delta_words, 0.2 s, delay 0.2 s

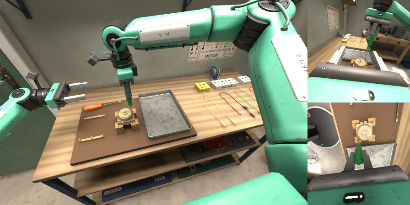R -104 316 399, 0 100 1, -31 -1 95, 21. L -291 323 421, 97 -2 26, 26 0 -97, 75. Base. Camera 582, 0 68 73, 100 0 0

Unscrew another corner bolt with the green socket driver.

R right 1 near 2 ccw 55 close 21 L right 0 B500500500
